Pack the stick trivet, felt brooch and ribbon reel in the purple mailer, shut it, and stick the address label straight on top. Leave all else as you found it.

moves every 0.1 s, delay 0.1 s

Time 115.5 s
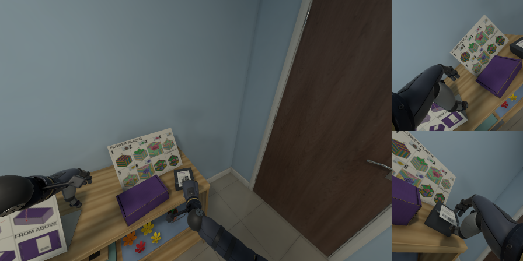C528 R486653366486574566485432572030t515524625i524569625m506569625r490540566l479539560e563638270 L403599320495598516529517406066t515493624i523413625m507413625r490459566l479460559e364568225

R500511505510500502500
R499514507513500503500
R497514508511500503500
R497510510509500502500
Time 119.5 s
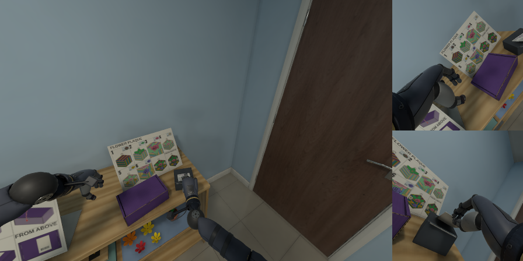C528 R485647374483558580488418556000t515543624i524553625m507553625r490542556l478542551e560637272 L403613332497599511517512402031t515477625i523431625m506431625r490459566l479460559e366573232

R490462493501498500500 L499542536496510500500t500496499i500501500m500502499r500501500l500501500
R482462493501496500500e498495514 L499541536496510500500t501491498i500505499m500505499r500500498l500500499
R471466494500494500500e493493520 L499540534496509500500t499506502i500498501m500498502r500500501l500500501
R462471495500493500500e487490526 L499536531497508500500m500497501r500500501
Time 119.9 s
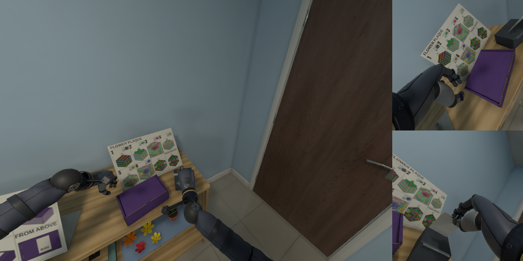C528 R479631371479557580485418555000t515543624i524553625m507553625r490543555l478542551e560637274 L402631347499600504503504400018t516468623i523435625m506435624r490460564l478461558e372580245

R455475495500492500500e483488529 L499529525498507500500
R453476496500491500500e478488526 L498522520499506499500t500503500
R452476495500491500500e473489521 L499515513499504500500l501500500
R451477495500491500500e470488518 L500509507
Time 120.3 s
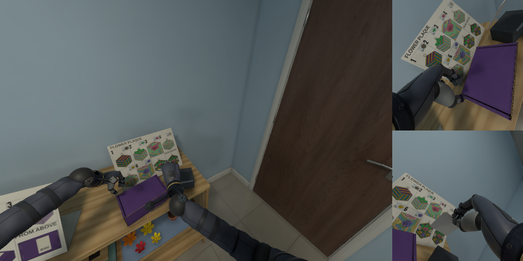C528 R459620368470557576479418553000t515543624i524553625m507553625r490543555l478542551e553632285 L402643357500600500493500400028t515474624i523432626m507431625r490460566l478461559e379585255

R452478495500490500500e470487517 L500503503
R454481496500490500500e472486515 L500501501500500500500
R461491497500491501500e478488511
R469504497500491501500 L500499500
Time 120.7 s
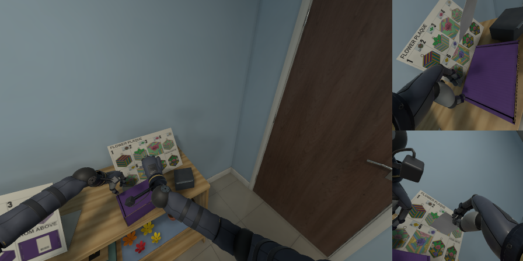C528 R438611367460557571471418549000t515543624i524553625m507553625r490543555l478542551e540626292 L402645359500600500492500400028t515475624i523432626m507431625r490460566l479461559e381586258

R480520498500491500500
R489531499500491500500
R497537500500492500500
R500534501500493500500
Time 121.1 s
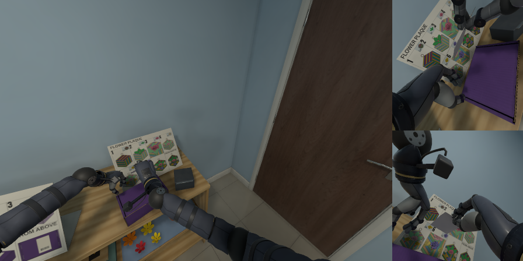C528 R430621366451557566465418545000t515543624i524553625m507553625r490543555l478542551e536625293 L402645359500600500492500400028t515475624i523432626m507431625r490460566l479461559e381586258

R501525500
R501515499500498500500
R500506500
R500502500500499500500
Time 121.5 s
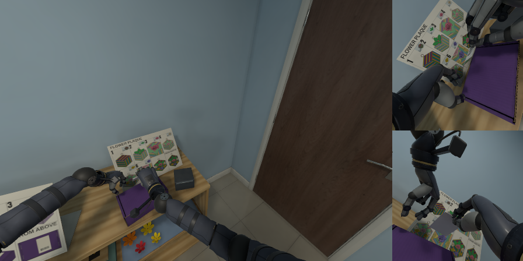C528 R430630366447557563463418543000t515543624i524553625m507553625r490543555l478542551e536628289 L402645359500600500492500400028t515475624i523432626m507431625r490460566l479461559e381585258

Rt502518492i498492496m498488493
hold
hold
Ri498491497m501489494
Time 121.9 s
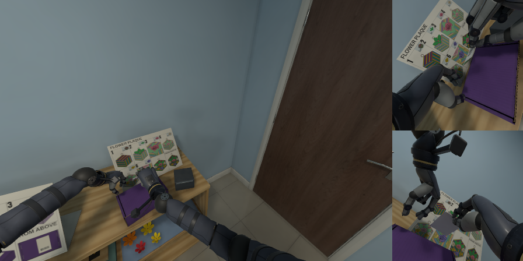C528 R430631366447557562463418543000t515543624i524554625m504553625r490543555l478542551e536628288 L402645359500600500492500400028t515475624i523432626m507431625r490460566l479461559e381585258

R501501500
R501505499
R502511498500499500500e502502497 L501500500
R503516498500498500500 L502500499
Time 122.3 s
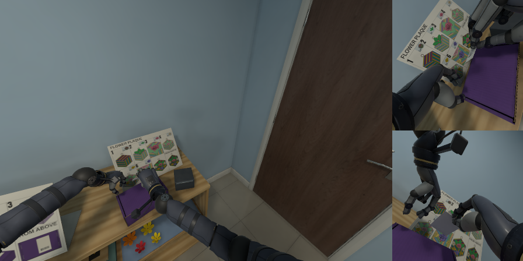C528 R430632365447557562462418543000t516543624i524554625m508552625r490543555l478542551e536628288 L402645359500600500492500400028t515475624i523432626m507431625r490460566l479461559e381585258

R505519497
R506520494500499499500e504507490 L502500500500499500500
R507519491e509504496 L506501503
R508519491t500518492m497488493e511503498 L512502507
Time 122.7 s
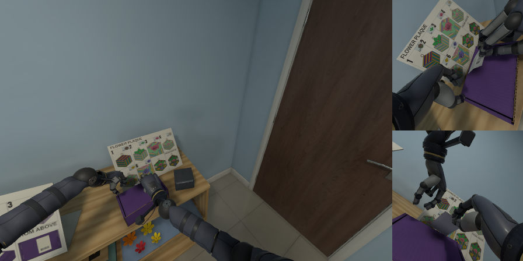C528 R432640363446557561461418542000t516543624i524554625m508552625r490543555l478542551e538630285 L403645359500600500493500400028t515475624i523432626m507431625r490460566l479461559e381586258

R509519492e510504496 L516504511
R508519491 L520505513
R507519492 L522506514
R506520493 L523506514e516501517
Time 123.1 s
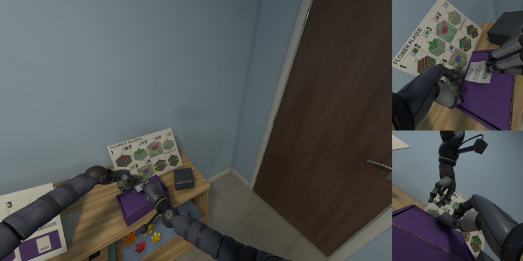C528 R436648359446557561461418542000t516543624i524554625m508552625r490543555l478542551e542632283 L410647363500600500493500400028t515475624i523432626m507431625r490460566l479461559e385587262

R505517494 L520506513
R504512496 L515505510
R502508498 L509504506
hold
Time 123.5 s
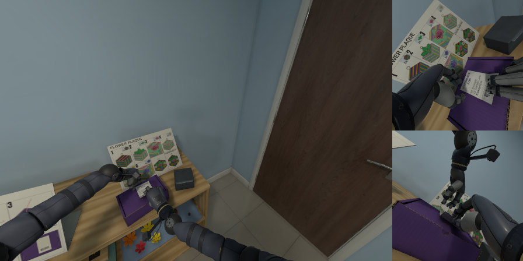C528 R438655357446557561461418542000t516543624i524554625m508552625r490543555l478542551e544633283 L418650368500600499493499400028t515475624i523432626m507431625r490460566l479461559e391588268

hold
hold
hold
R501500501500499500500
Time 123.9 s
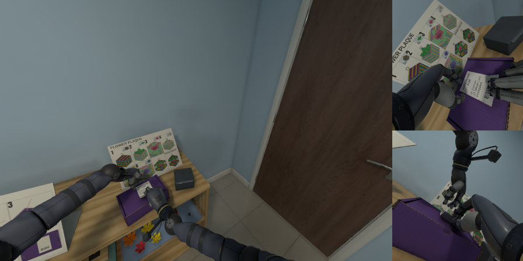C528 R438655357446557561461418542000t516543624i524554625m508552625r490543555l478542551e544633283 L418650369500600500493500400028t515475624i523432626m507431625r490460566l479461559e393588269

R502500501500498500500
R503500502500497500500
R503500503500496500500
R503500503500496500500
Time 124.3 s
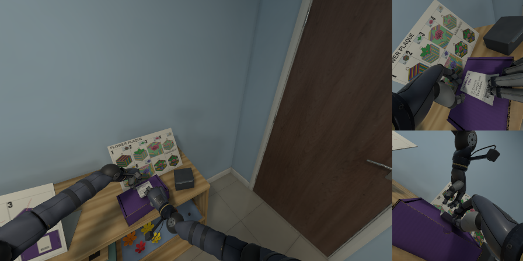C528 R438655358444557560460418541000t516543624i524554625m508552625r490543555l478542551e545632284 L418650369500600500493500400028t515475624i523432626m507431625r490460566l479461559e392588269

hold
R501500501500499500500
hold
hold
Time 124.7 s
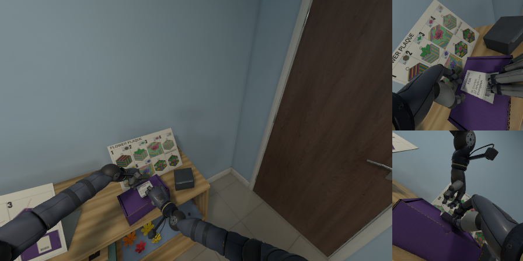C528 R439655359442557558458418539000t516543624i524554625m508552624r490543555l478542551e547631287 L418650369500600500493500400028t515475624i523432626m507431625r490460566l479461559e392588269

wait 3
R499499499t499518493
hold
hold
R500500500
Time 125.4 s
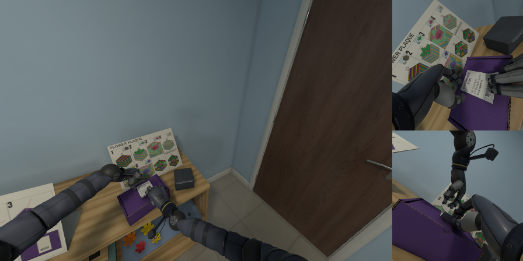C528 R439655358442557558458418539000t516543624i524554625m508552624r490543555l478542551e547631287 L418650369500600500493500400028t515475624i523432626m507431625r490460566l479461559e392588269

hold
hold
L506504503
L512509507
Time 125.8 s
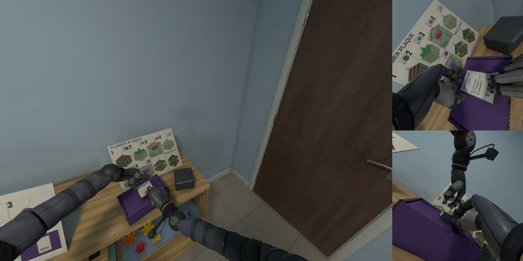C528 R439655358442557558458418539000t515543624i524554625m508552624r490543555l478542551e547631287 L418650369500600500493500400028t515475624i523432626m507431625r490460566l479461559e392588269

L516514509
L515518509
L510521505
L504520501
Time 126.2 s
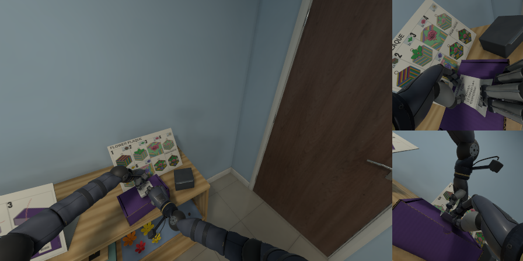C528 R439655358442557558458418539000t516543624i524554625m508552624r490543555l478542551e547631287 L424657373500600500493500400028t515475624i523432626m507431625r490460566l479461559e399591273

L501516499
Rt500514495i499494498m498492496 L500518497m500499501
Rt500505498i500498499m499498499 L500519497i501497500
R500498501t501500500i500501500m500501500
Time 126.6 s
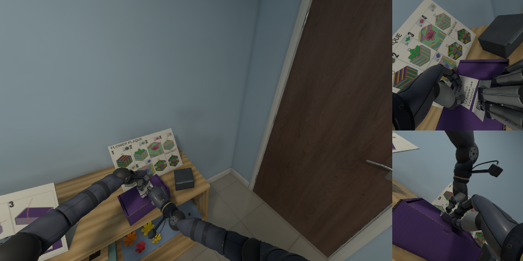C528 R439656359442557558458418539000t515541625i524553625m508552624r490543555l478542551e547630289 L425658374500600501493501400028t514476624i523434625m506433624r490460566l479461559e401593275

R499498502t500499500i500503500m501503500 Lt501498501i501496501m500498502
R499498502t500498499i500505500m501504500 L500519497t501497500i500499501m500500501
Rt500497499i500505500m501505500 Lt501492499i500502500m500502500r500499498l500500499
R500499502t500494498i500506500m500507500r500498504l500498504 Lt502488497i500504499m500505499r500500497l500500497
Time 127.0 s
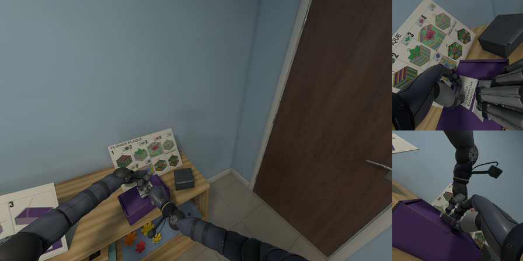C528 R438655359442557558458418539004t515536625i524557625m508555624r490543555l478542551e546630289 L425658374500600501493501400028t514476624i523434625m506433625r490460566l479461559e401593275

R501500501t500494499m499506501l500499503 L500519497t502490498i500503499m500503499
R502500500m498504501r500498507l501498506 Lt502492499i500502500m500501500r500500497l501500497
R502500499t500499499r500500504l500500503 Lt502494499r500500497
R503501499t500501499r500500502l500500503 Li500500501m500498501l501499498
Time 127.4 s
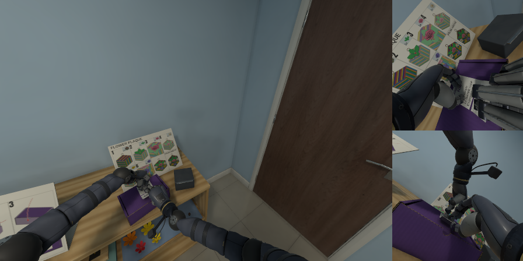C528 R439654359442557558458418539018t515528625i524561625m507561625r490541561l478540556e547631288 L425658374500600501493501400025t513475624i523435624m506436624r490460562l479461556e401593275

R503501499t500503499r500500502l500500502 Lt502495500r500499498l500499498
R503501499 Lt502495500i500498501
Rt500502500r500500502 L499518497t502496500
R499503502r500500502l501500501 Lt502497500m500498501r500499500l500500501
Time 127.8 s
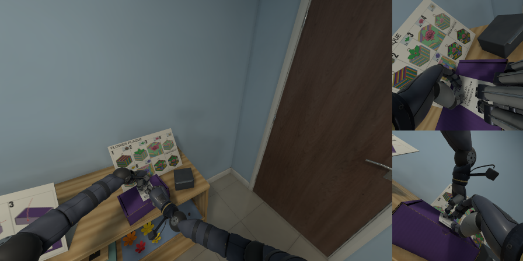C528 R440654358442557558458418539016t515531624i524562625m506561625r490541564l478540558e548632287 L425658374500600501493501400025t513475624i523435625m506435624r490459560l479460554e401593276

R500502502t500501501 Lt502498500r500500501
R501502501r500499501 Li501498500r500500502l500501502
R501502501r500499501l500499501 Lm500497501r500500503l500501502
R501502501 Lt502499501
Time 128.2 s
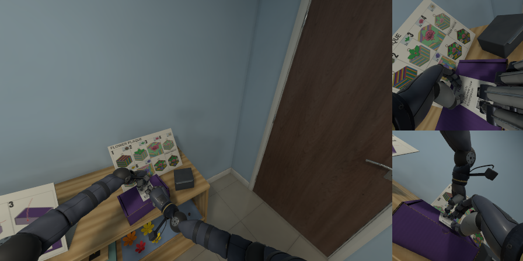C528 R440654357442557558458418539015t515532625i524562625m506561625r490541566l479540559e549632287 L425658374500600501493501400025t513475624i523435624m506435624r490459561l478460555e401593275

R501502501 Lt502498500m500498501r500500502l501500502
R501503500 Lt502496500i500500501m500499501r499500500l501500500
Lr500500498
R499502502 Ll500499498
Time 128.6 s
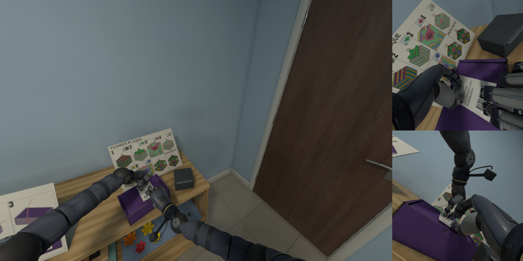C528 R441654356442557558458418539015t515532625i524562625m506561625r490540566l478539560e550632286 L425658374500600501493501400025t513474624i524435624m506435624r490459563l479460557e401593275

Lt502497500r500500498
Li500498500
Lt502498500r500500501l500500501
Lm500498500
R499503504 Li500498501m500498501r500500502l500501502
R498504505 Li500499501
R498504506 Lt502495500i500500501m500500501r499500500l501500500
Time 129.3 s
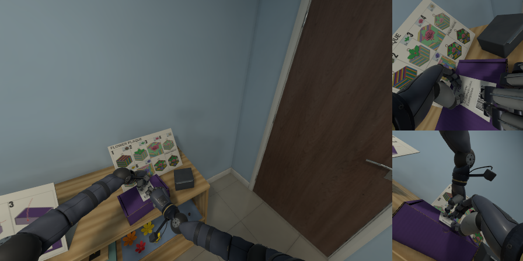C528 R441654356442557558458418539015t515532625i524562625m506561625r490540566l478539560e550632286 L425658374500600501493501400025t513474624i523434624m506434624r490459562l478460556e401593275

Lr500500498l501499498
R499503503 Lt502496500
Lt502497500i500499500m501498500l500500499
Lt502498500i500498500
